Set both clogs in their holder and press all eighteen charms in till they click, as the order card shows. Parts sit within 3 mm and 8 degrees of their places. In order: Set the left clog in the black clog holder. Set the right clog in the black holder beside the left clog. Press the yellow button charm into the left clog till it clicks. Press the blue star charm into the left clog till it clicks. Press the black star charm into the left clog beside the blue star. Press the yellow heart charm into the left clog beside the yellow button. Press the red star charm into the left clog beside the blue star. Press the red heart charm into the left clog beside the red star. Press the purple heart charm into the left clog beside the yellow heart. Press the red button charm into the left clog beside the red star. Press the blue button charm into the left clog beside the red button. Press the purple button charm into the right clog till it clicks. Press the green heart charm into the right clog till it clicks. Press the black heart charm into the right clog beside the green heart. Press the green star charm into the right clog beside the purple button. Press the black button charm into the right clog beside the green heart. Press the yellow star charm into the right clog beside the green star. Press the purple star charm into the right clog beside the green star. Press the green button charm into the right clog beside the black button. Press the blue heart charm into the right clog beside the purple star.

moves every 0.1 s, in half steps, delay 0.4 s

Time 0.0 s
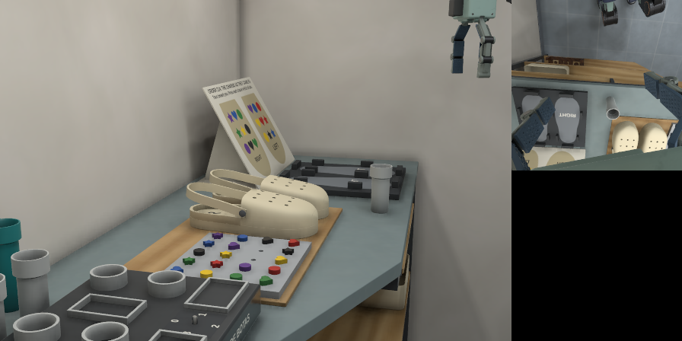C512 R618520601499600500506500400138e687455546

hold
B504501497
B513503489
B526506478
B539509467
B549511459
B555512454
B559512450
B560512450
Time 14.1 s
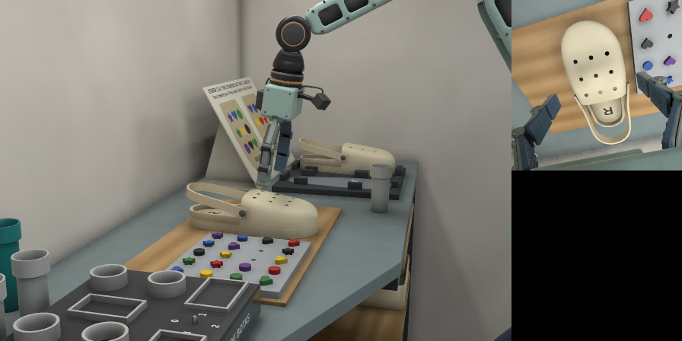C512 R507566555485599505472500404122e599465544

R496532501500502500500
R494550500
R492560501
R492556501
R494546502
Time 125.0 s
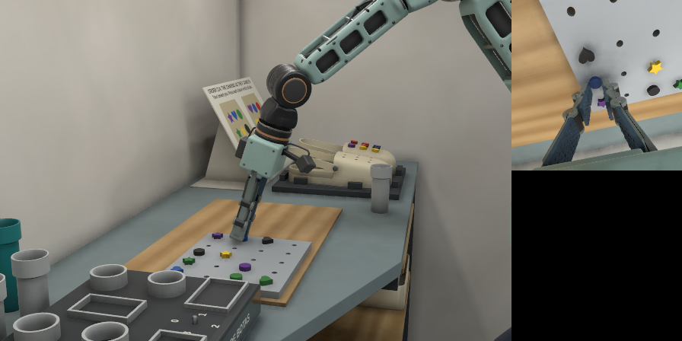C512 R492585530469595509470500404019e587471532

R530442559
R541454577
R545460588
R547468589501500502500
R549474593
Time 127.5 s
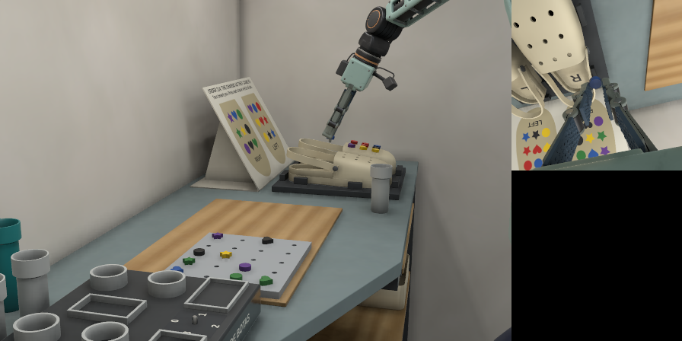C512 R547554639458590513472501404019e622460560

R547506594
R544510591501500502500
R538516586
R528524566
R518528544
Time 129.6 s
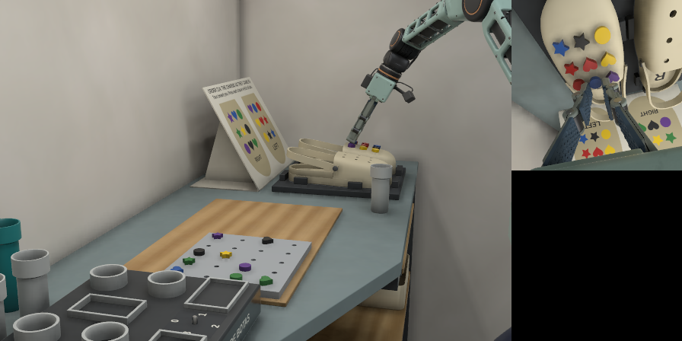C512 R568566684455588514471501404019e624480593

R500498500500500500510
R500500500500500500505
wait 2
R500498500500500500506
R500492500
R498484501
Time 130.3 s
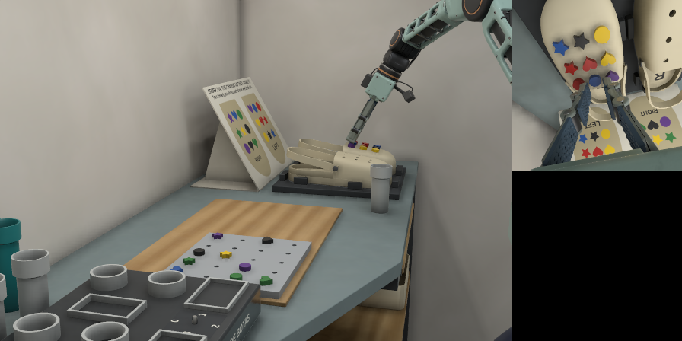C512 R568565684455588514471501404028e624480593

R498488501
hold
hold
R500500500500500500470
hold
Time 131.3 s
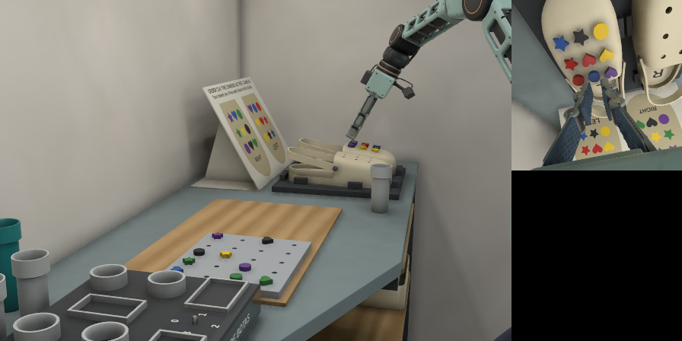C512 R567563684455588514471501404010e624480593

R496514501
R496526501
R496534501
R498530501
R498530501
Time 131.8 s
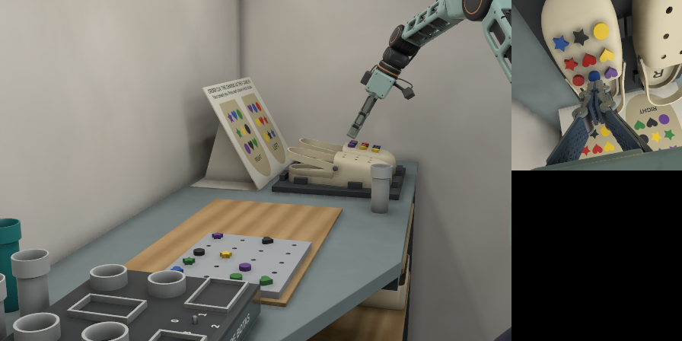C512 R567564684455588514471501404000e624480593

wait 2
R500512500
R502496499
R503478497
R503462490500500500530
R491462463
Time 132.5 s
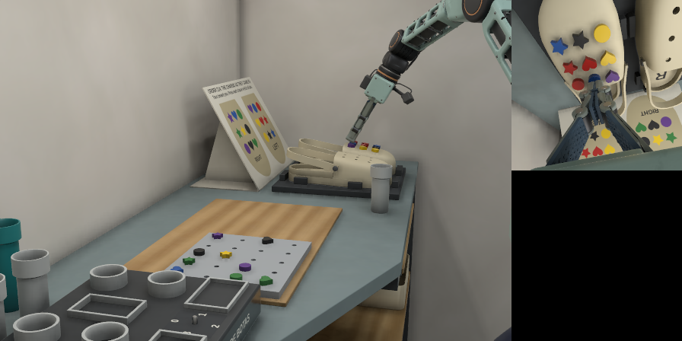C512 R567566685455588515471501404000e624481594

R479472431
R470478411
R464484402
R460490397
R460492397
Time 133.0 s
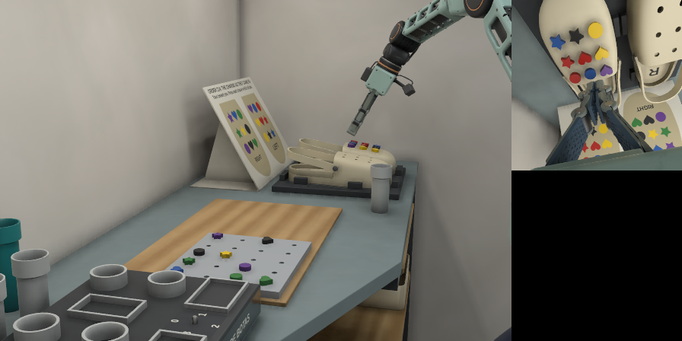C512 R566560681455588514471501404005e624477590

R462496397497498497500
R462496395
R460498395499500496500
R460498397499500496500
R462500401497500497500
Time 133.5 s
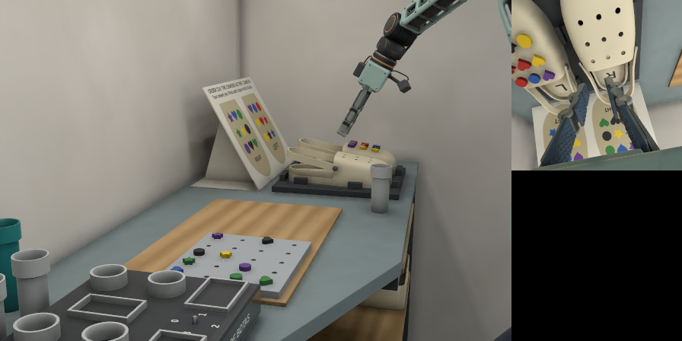C512 R557556655455588515471501404030e625464570

R461502399497500497500
R461502399499500496500
R459502398499498496500
R460502397497498497500
R461504399497500497500
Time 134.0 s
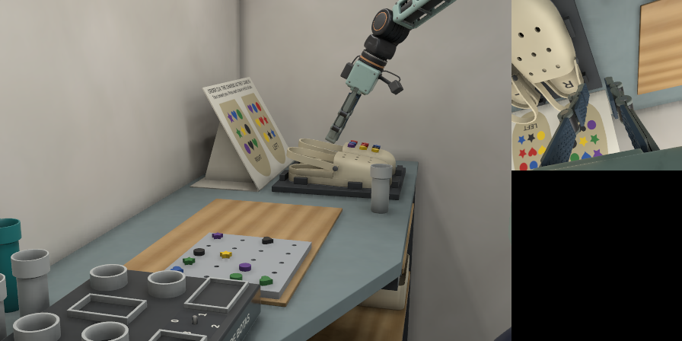C512 R546555626458590513471501404030e626458553

R460504397498500494500
R459506400
R459506400497500497500
R459506400497500497500
R459508398499500496500
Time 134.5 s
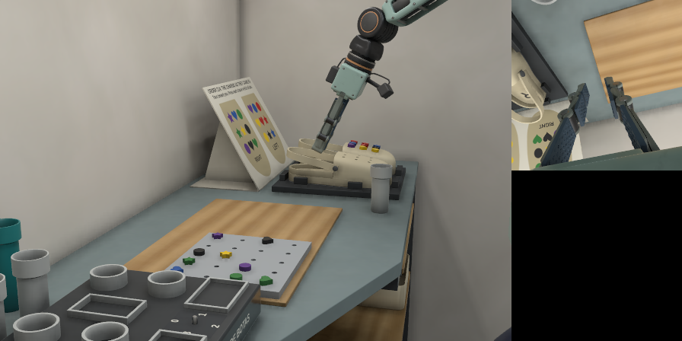C512 R535556598460591512471500404030e628456543

R459510400499500496500
R459510400
R462510401497500499500
R461512399497500497500
R459514398
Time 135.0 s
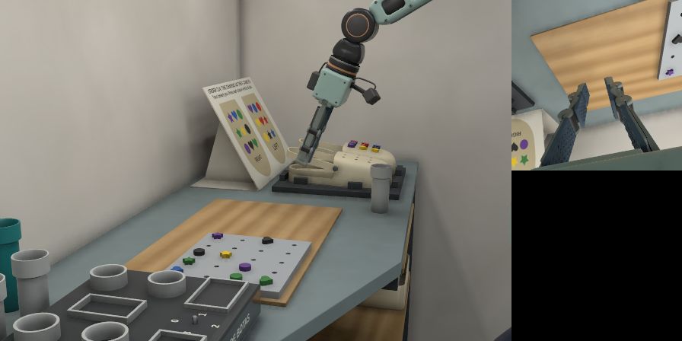C512 R524558569464593511471500404030e626456539

R457514401
R459516398497500499500
R462518401
R459520400499498498500
R459524400
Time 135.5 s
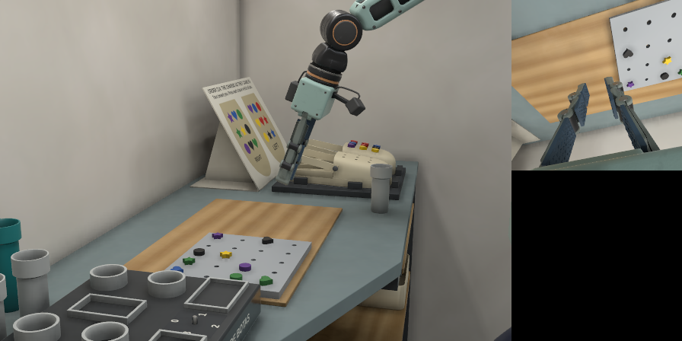C512 R513561542467594510471500404030e616458537

R460530402498500501500
R462534407498500501500
R468538418
R475544437
R482544457e465528485
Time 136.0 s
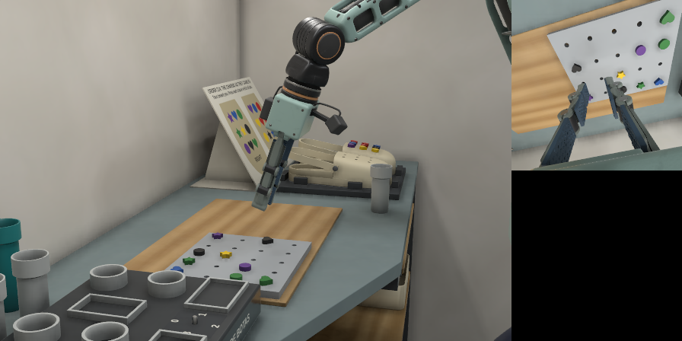C512 R502566514469595510471500404030e600464532

R491536480
R498526494498500501500
R502512499
hold
hold
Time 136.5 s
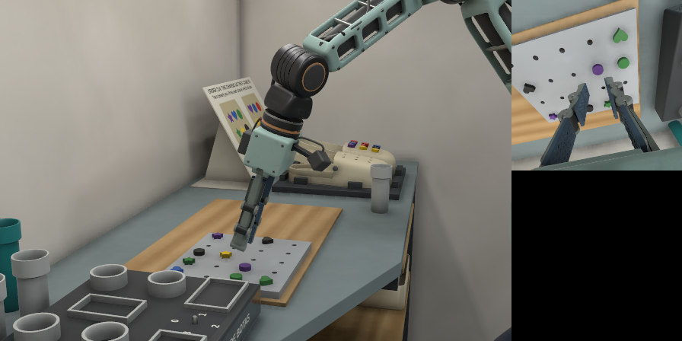C512 R494578494470595509471500404030e586473524

hold
R500502500
hold
hold
hold
R502516499
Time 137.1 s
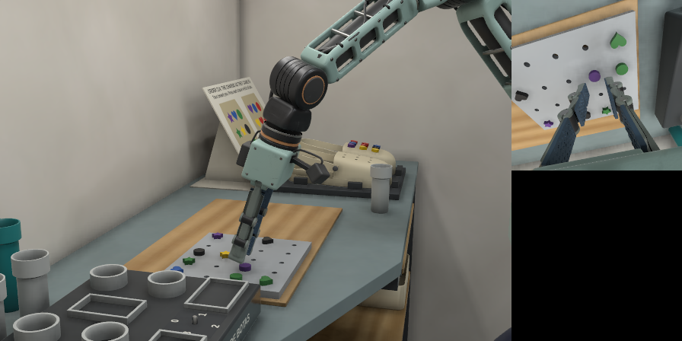C512 R494581493469595509471499404030e585474523

R504528499
R502522499
R500508500
hold
hold
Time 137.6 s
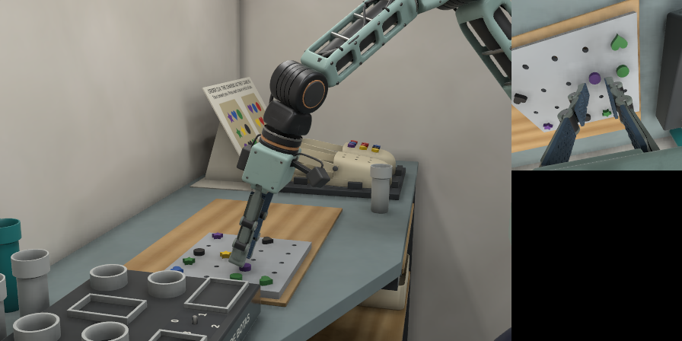C512 R494584493470595509471499404030e584474523

R500500500500500500490
R500500500500500500490
R500500500500500500490
R500500500500500500487
hold
hold
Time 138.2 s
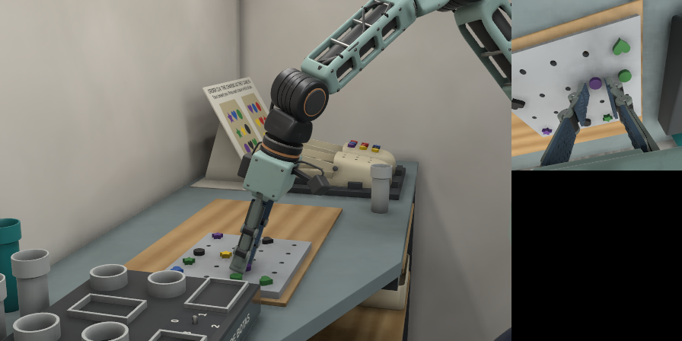C512 R494586493469595509471499404027e583475523

R500498500
R500482500
R501464504
R509446518
R520438537
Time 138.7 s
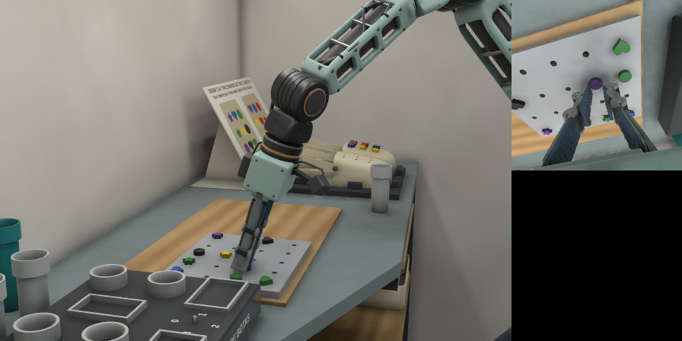C512 R494586493469595509471499404019e584475523

R535440562
R546450579500500500500
R550462590
R551470592502500499500
R551476592503500501500
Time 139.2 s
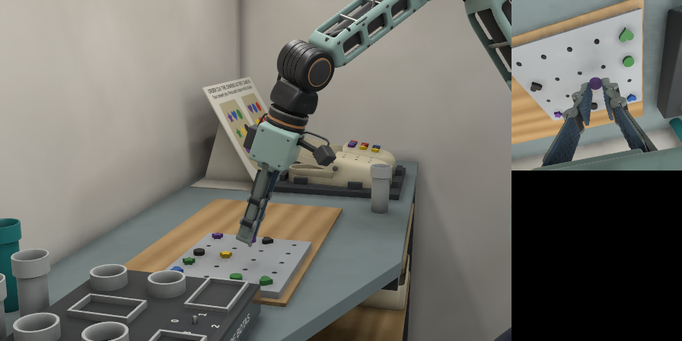C512 R498573499469595508471499404019e590470526

R553480593
R554482595501500502500
R554484595503500501500
R554484595503500503500
R551488594
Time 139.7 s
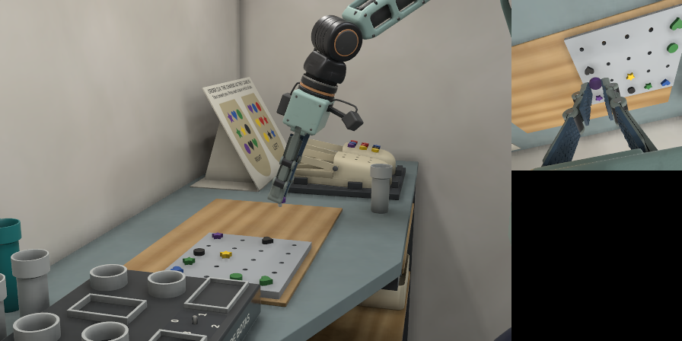C512 R511564524467594509471499404019e610460534

R552490596501500502500
R553490598501500504500
R554490595503500503500
R553492593503500503500
R551494594501500504500
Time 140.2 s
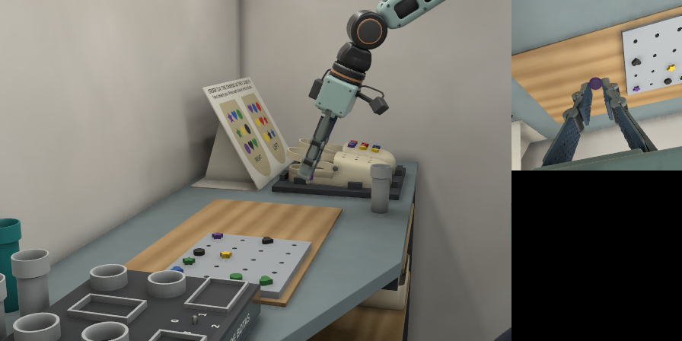C512 R526560550464593510472499404019e628455534

R551496594501500504500
R552498596503500503500
R552498596503500503500
R552498596
R552500596501500502500
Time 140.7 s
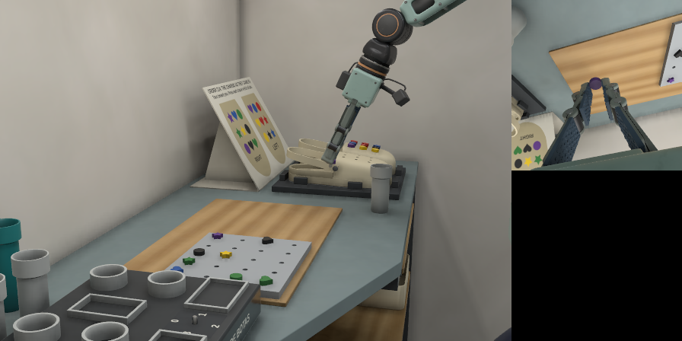C512 R540557576459591511472499404019e638454533

R552502596501500504500
R552504596
R551506594503500501500
R549508595503500501500
R548512595
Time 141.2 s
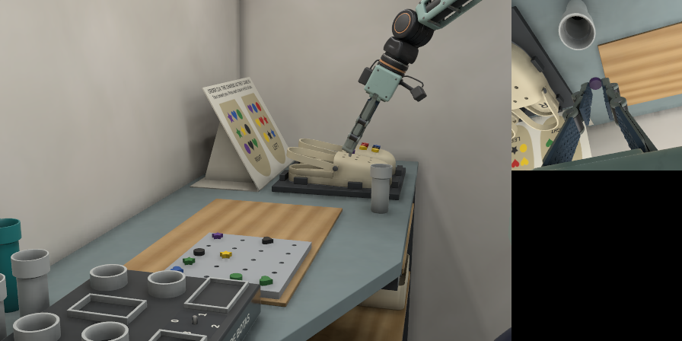C512 R554557603457589511472499404019e638454536

R543518589
R531524567
R522530549
R510530526
R501524508
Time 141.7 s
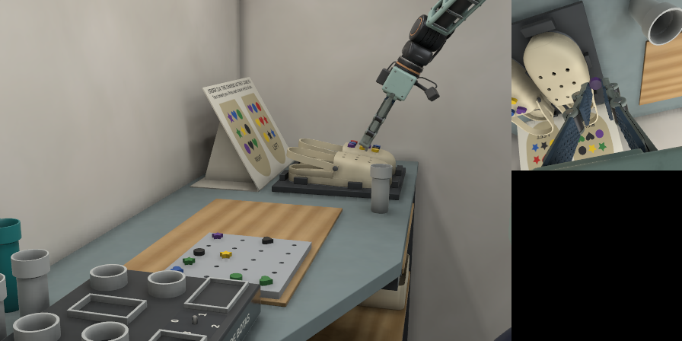C512 R568559629455589512473499404019e630456547

R497512499
hold
hold
hold
hold
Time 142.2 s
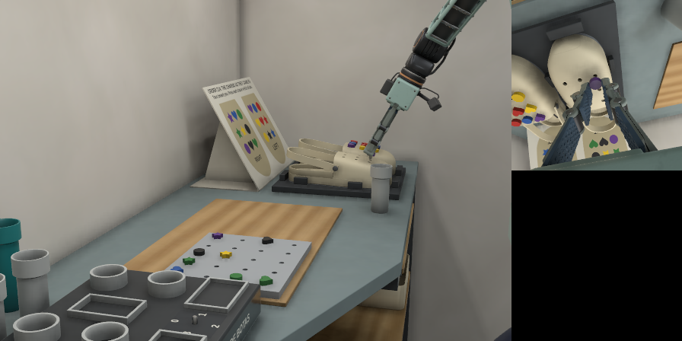C512 R572566639455589513473500404019e625459557

hold
R500498500
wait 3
R498504501
R498510501
R498512501
R498510501501500502500
R498510501
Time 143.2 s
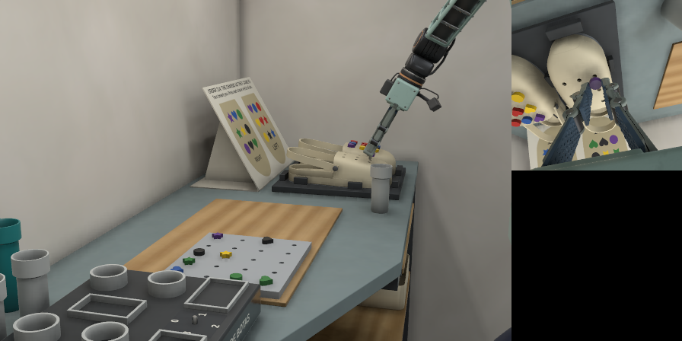C512 R572566638455589513473500404019e625459557

R498512501
hold
R500504500
hold
hold
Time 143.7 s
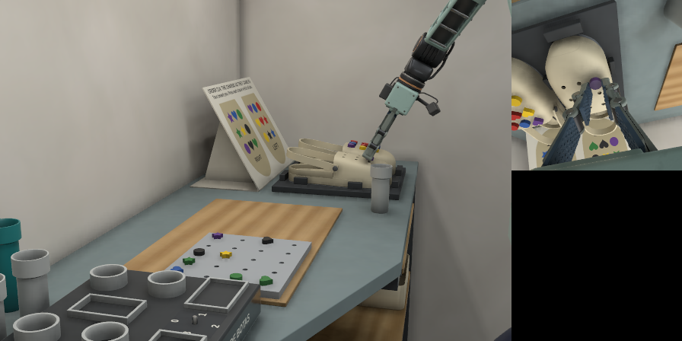C512 R571569639455588513473500404019e624460558

R498516501
R496530501
R496530501
hold
hold
R498516501
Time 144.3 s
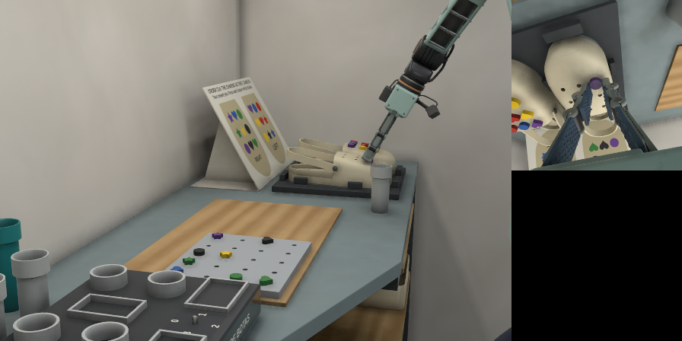C512 R571570639454588513473500404019e624460559

R500502500
R502500499
R502498499497500499510
R500498500497500499505
R498500501500500500500
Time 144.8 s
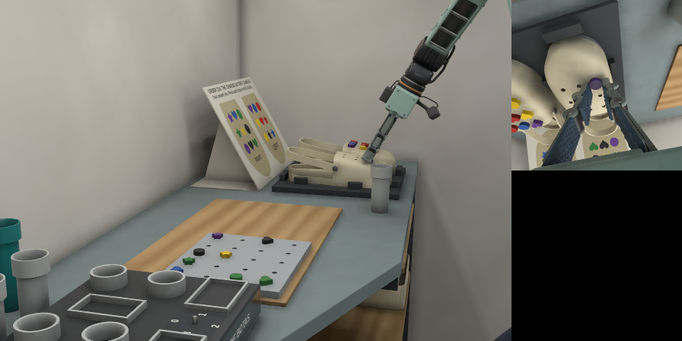C512 R571570639454588514472501404019e624460559

R500500500
R500498500
R500484500
R496470495500500500506
R480464473
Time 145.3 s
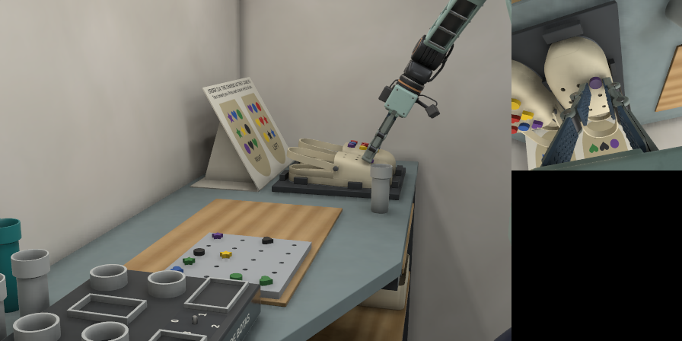C512 R571570639455588513473500404024e624460559

R460468449
R449474425
R449482412499500498500
R449486406
R453490406499500498500
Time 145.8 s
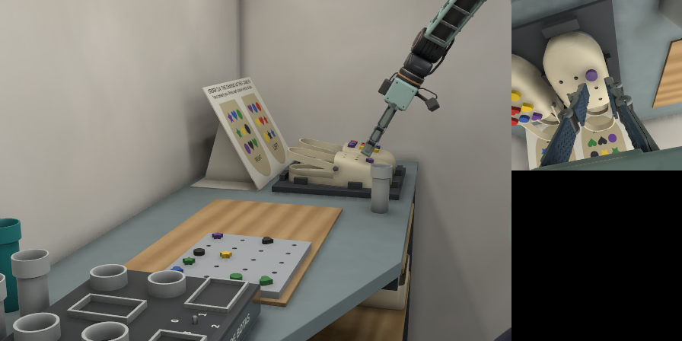C512 R569565636455588513472500404030e626459555

R455492406
R456494403499500496500
R459496404
R456498403497500497500
R459498404497500497500
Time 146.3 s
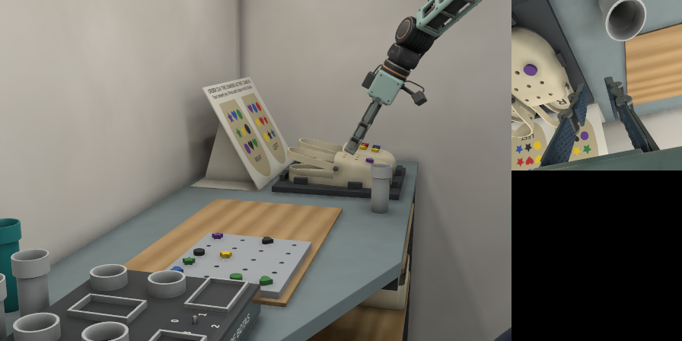C512 R556560613456589513472500404030e633455541

R458500402497500497500
R458500402499500496500
R457500401499500496500
R459502400497500497500
R460504402497500497500
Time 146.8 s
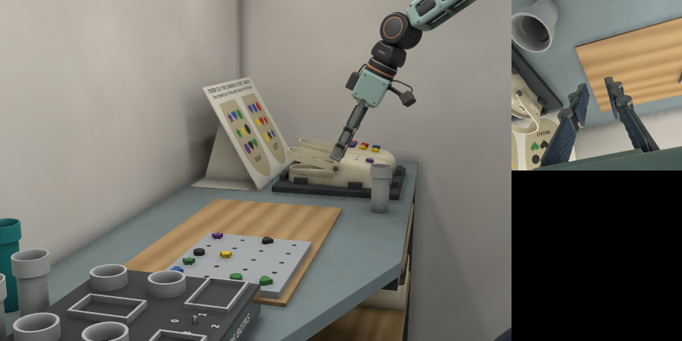C512 R544559586459590512472500404030e638454534

R461506404497500497500
R460506402497500497500
R459506400499500496500
R460508402499500496500
R460510402497500497500
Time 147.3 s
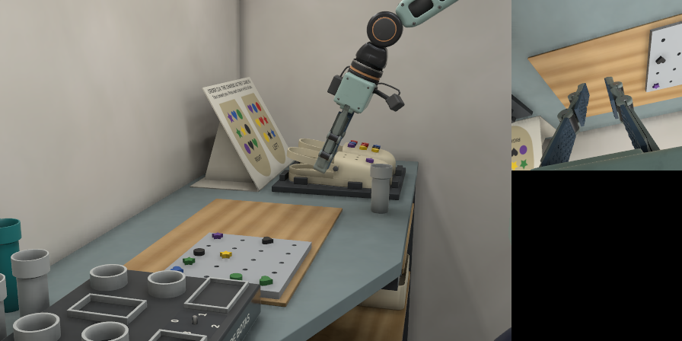C512 R533559558462592511472500404030e635454533

R459512400
R460512402497500499500
R462514401497500499500
R462516401499500498500
R461520399499500498500
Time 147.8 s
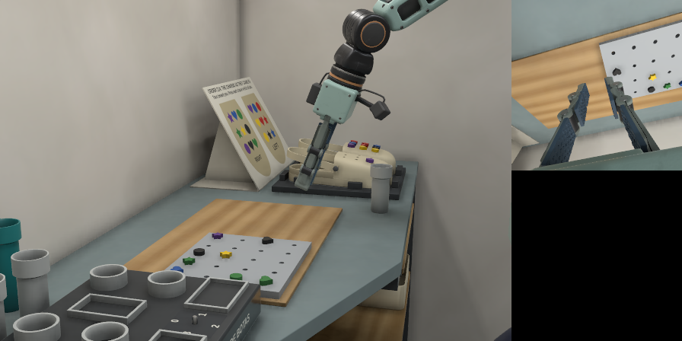C512 R522561531466594510471500404030e623456533

R463524403497500499500e430530479
R463528405
R465534410
R468540418
R476544441498498501500
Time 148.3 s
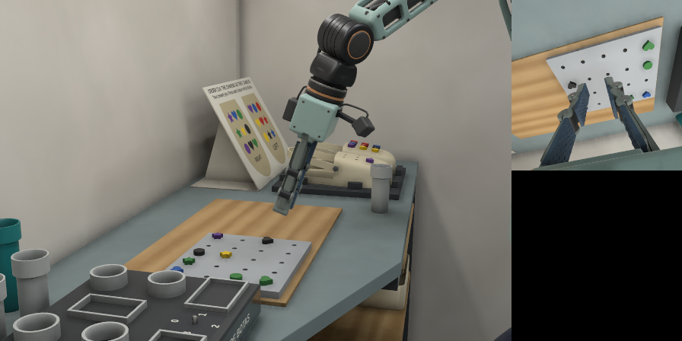C512 R511565503469595510471500404030e606461529

R484546463
R494538483498500501500
R498526494
R501512502
hold
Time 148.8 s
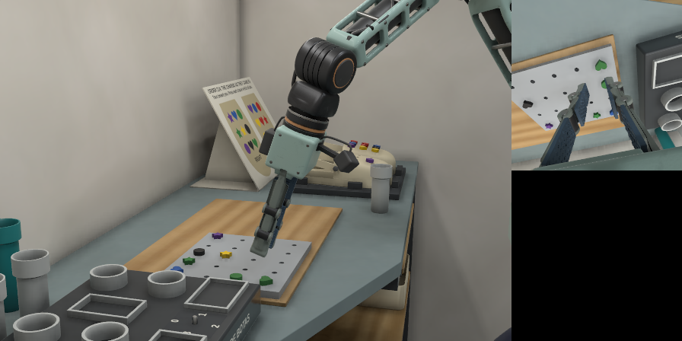C512 R503575480470595509471500404030e589471520

hold
R500512500
R502524499
R502522499
R500508500
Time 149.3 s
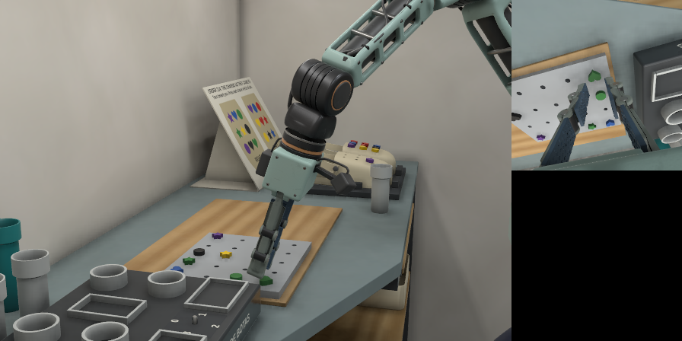C512 R502582478470595509471499404030e586474518

hold
R501500502500500500479
hold
R500500500
hold
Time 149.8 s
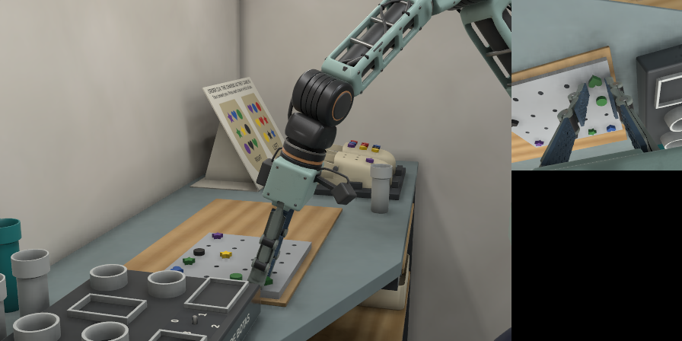C512 R502585478470595508471499404030e585475517

R500498500
R500482500
R501464504
R509448518
R519440540
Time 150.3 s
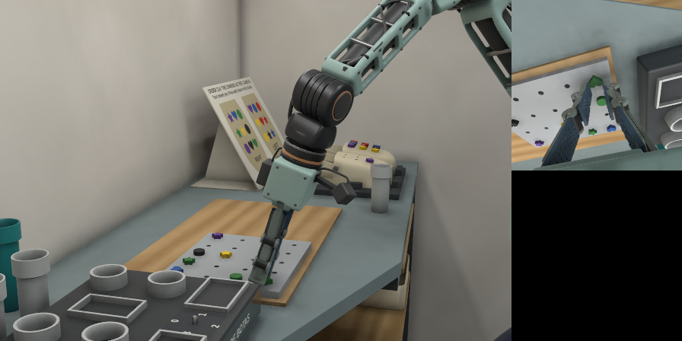C512 R502585478470595508471499404021e585475517

R528444566
R535454585
R541464594502500499500
R544470597
R544476597503500501500
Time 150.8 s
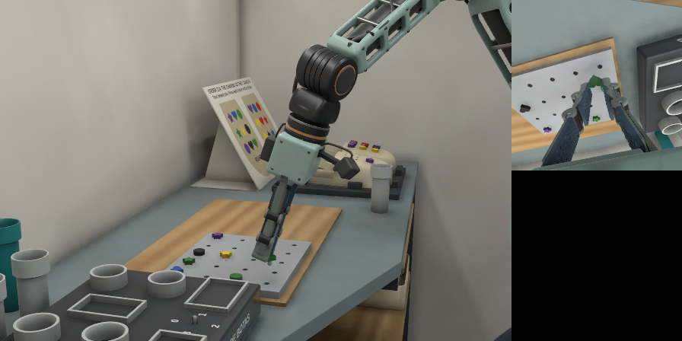C512 R503577481469595508471499404021e591469521

R543480599
R544482597501502502500
R544484597
R544486599503500501500
R543486599
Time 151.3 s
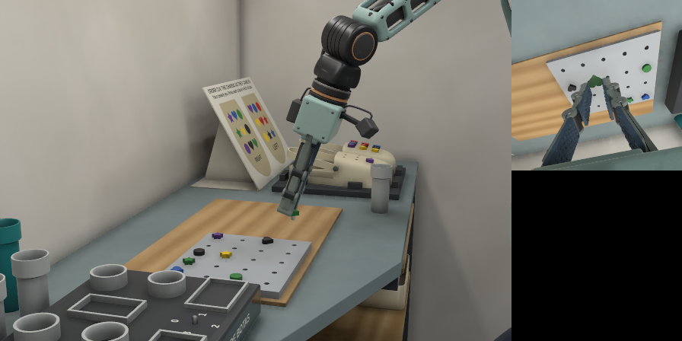C512 R515565508468594509471499404021e611459531

R543488601503500503500
R543490599
R544492597503500501500
R542492598501500504500
R543492599
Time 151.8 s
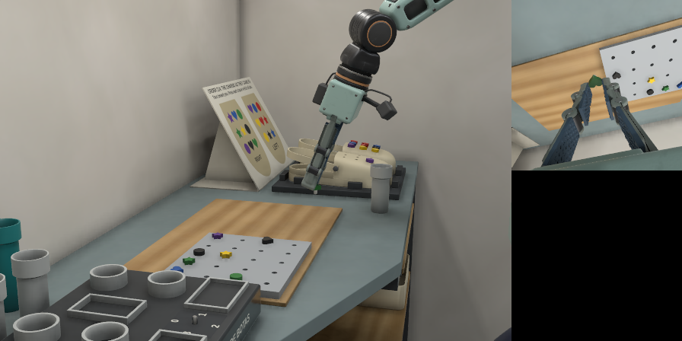C512 R527560535466593509471499404021e629455533

R543492599503500503500
R542494598
R544496599503500503500
R543498601
R543498599503500503500
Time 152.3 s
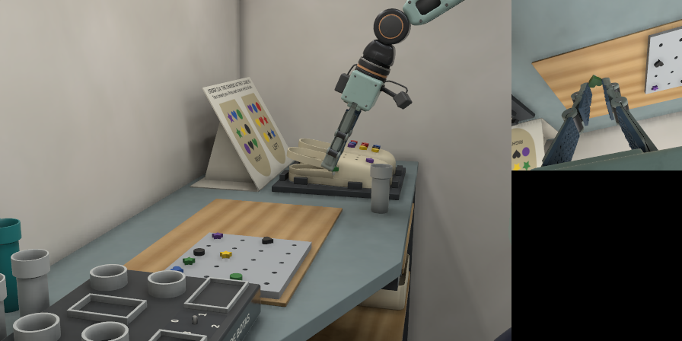C512 R538558563462592510472499404021e640454531

R543498599
R543498599501500504500
R541500602
R541502600503502501500
R541504600503502501500
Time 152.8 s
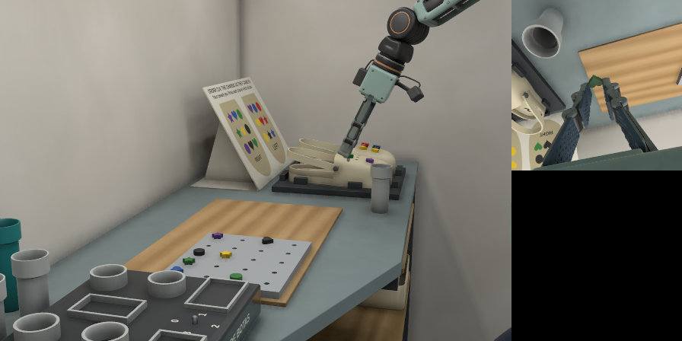C512 R550556591459590512472500404021e641454533

R543504599503500503500
R543506599
R540508598
R537512595
R535516591501500502500e478522568
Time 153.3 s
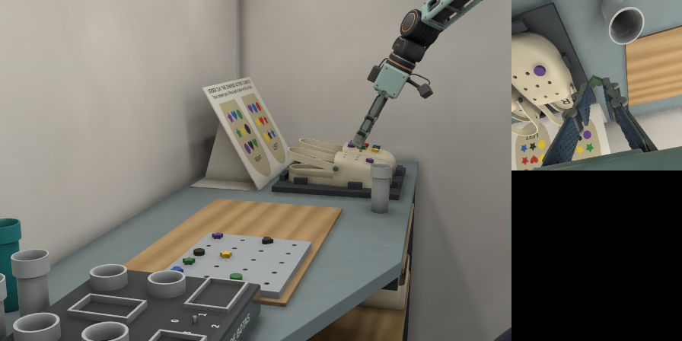C512 R562556618457589513472500404021e633455542

R527522573e485522559
R519528553
R505528526
R499524509
hold
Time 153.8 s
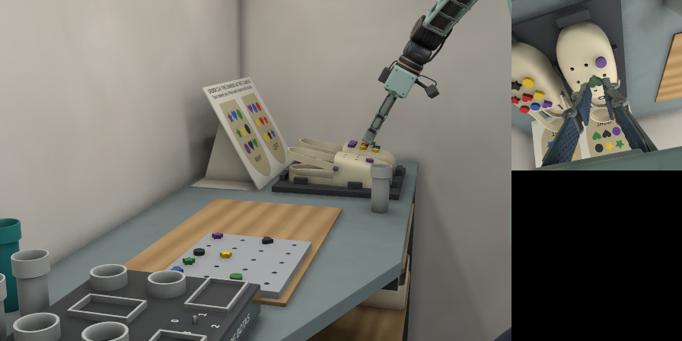C512 R572559645456589513472500404021e623460559

R499504498
hold
hold
R499504498
R499508498
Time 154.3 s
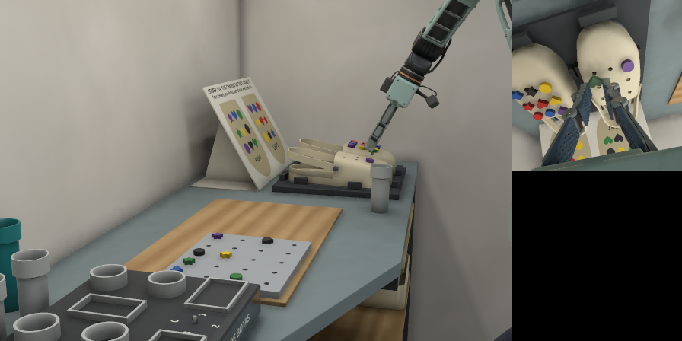C512 R575566652455588513472500404021e621463566

R497512499
R498512501
R498512501
R498512501
hold
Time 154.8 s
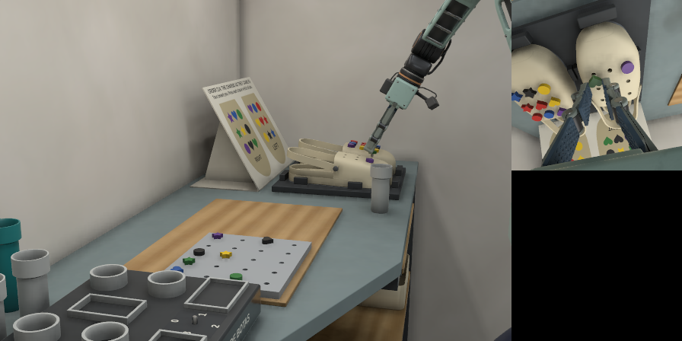C512 R574567652455588513472500404021e621463566

hold
hold
R497518499
R496530499
R496532499
hold
